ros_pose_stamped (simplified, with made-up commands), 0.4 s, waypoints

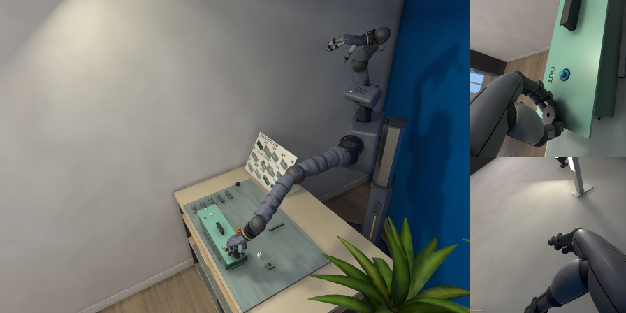R 222 7 826, 68 7 -73, 59 54 60, 96, tips 15 -12 123, 21 106 124, 4 106 125, -13 107 122, -28 104 102. L 401 850 109, -5 25 -97, -98 -20 0, 24, tips 19 -25 125, 24 -64 125, 6 -63 125, -9 -41 57, -22 -41 52. Base. Camera -142 1558 1219, 48 -70 -53, -85 -52 -10
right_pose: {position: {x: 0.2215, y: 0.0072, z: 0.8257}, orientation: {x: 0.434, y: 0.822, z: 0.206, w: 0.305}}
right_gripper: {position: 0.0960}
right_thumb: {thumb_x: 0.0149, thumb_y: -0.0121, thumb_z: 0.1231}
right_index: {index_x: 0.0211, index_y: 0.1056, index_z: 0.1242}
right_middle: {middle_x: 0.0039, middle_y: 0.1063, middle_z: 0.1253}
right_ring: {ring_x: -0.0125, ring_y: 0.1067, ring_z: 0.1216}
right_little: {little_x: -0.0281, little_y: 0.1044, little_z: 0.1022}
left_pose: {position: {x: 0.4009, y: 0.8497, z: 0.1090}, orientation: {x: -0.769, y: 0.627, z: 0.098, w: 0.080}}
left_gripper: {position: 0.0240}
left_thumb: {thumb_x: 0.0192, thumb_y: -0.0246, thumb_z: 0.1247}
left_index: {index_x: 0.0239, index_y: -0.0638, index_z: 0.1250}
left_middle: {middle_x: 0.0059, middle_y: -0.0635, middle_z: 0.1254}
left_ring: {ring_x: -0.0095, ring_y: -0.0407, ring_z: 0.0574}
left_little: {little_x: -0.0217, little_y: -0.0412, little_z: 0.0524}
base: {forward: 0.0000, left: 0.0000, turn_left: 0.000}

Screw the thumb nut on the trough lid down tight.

right_pose: {position: {x: 0.2222, y: 0.0085, z: 0.8255}, orientation: {x: 0.435, y: 0.823, z: 0.201, w: 0.304}}
left_pose: {position: {x: 0.3998, y: 0.8502, z: 0.1068}, orientation: {x: -0.893, y: 0.445, z: 0.065, w: 0.033}}
left_gripper: {position: 0.0290}
left_thumb: {thumb_x: 0.0173, thumb_y: -0.0226, thumb_z: 0.1237}
left_index: {index_x: 0.0241, index_y: -0.0662, index_z: 0.1250}
left_middle: {middle_x: 0.0059, middle_y: -0.0676, middle_z: 0.1253}
left_ring: {ring_x: -0.0095, ring_y: -0.0398, ring_z: 0.0583}
left_little: {little_x: -0.0215, little_y: -0.0411, little_z: 0.0530}
base: {forward: -0.0005, left: 0.0000, turn_left: 0.000}
